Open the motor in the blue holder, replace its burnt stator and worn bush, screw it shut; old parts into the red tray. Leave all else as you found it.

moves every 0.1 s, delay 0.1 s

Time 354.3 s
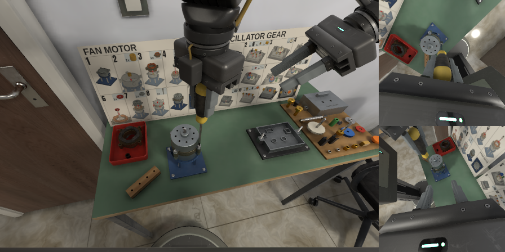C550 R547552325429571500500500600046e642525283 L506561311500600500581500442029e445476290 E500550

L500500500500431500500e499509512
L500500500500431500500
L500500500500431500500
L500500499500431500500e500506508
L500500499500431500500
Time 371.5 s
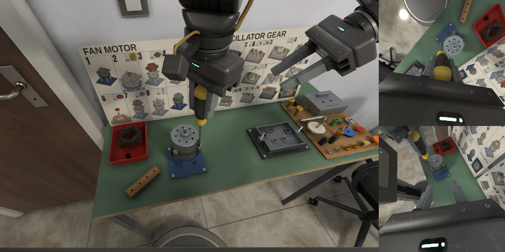C550 R547552325429571500500500600046e642525283 L506563311500600500429500570029e444486302 E500550

hold
L499504501499525500500
L499504501499550500500
L499504501499567500500e500492491
L500504500500571500500e501490489
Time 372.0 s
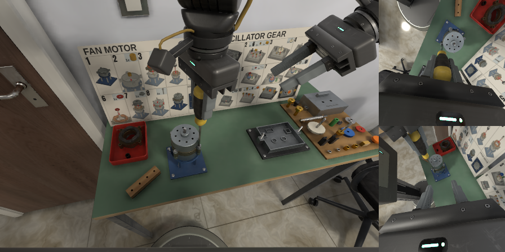C550 R547552325429571500500500600046e642525283 L506563311500600500471500596029e444484300 E500550

L500504500500571500500e502490488
L500504500500570500500e503491489
L500504501500570500500
L500504501500570500500
L500504500500571500500
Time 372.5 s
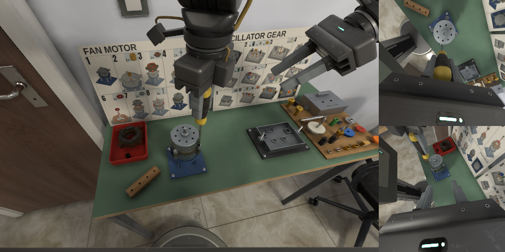C550 R547552325429571500500500600046e642524283 L506563311500600500573500568029e444479295 E500550

L500504500501571500500e504490487
L500504500501571500500e504490486
L500504500501571500500e505490486
L501504500500571500500e505492488
L501504500500571500500e505492488
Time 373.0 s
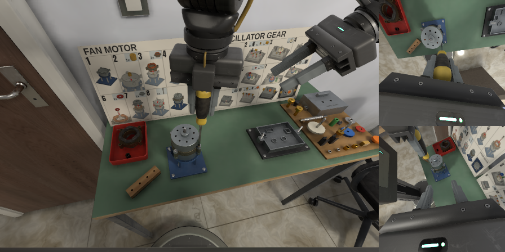C550 R547552325429571500500500600046e642525283 L506563311500600500593500463029e446475289 E500550

L500504500500571500500e505493488
L500504500500570500500e504493488
L500504500500570500500e505494488
L500504500500571500500e506494487
L500504500500571500500e506494487
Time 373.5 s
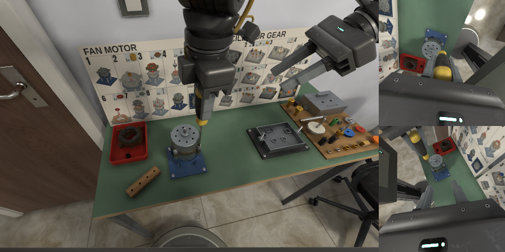C550 R547552325429571500500500600046e642525283 L507563311500600500507500400029e448471282 E500550

L500503500500571499500e503497494
L499501500500571500500
L499498500500563500500e498500501
L500497500500521500500
L500496500500473500500
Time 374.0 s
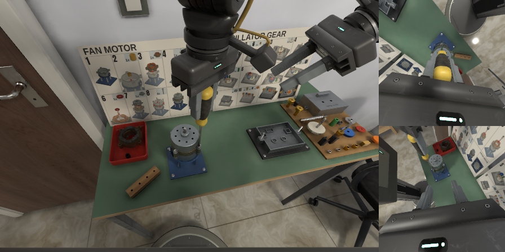C550 R547552325429571500500500600046e642524283 L506562311500600500423500436029e448470280 E500550

L500497500500440499500
L500499501500432500500
L500500501500431500500
L500500501500431500500e497508513
L500500500500431500500
